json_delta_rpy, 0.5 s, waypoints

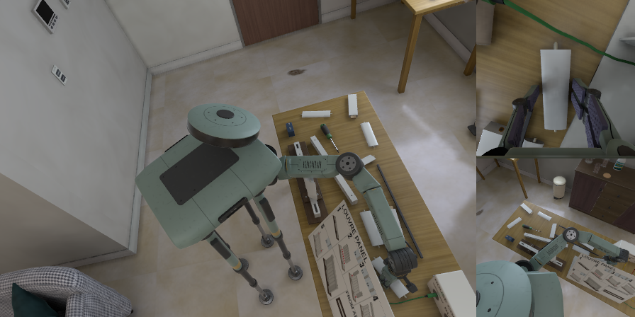R 308 -611 818, 0 0 -100, -98 19 0, 59. Base. Camera -79 -699 2170, 18 59 -79, 77 -58 -26

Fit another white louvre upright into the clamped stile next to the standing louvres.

{"arm": {"position": {"x": 0.0, "y": 0.0, "z": 0.4}, "rotation": {"roll": -0.4, "pitch": -0.1, "yaw": -0.5}, "grip": 0.25}, "base": {"forward": 0.1, "left": 0.1, "turn_left": 0.0}}
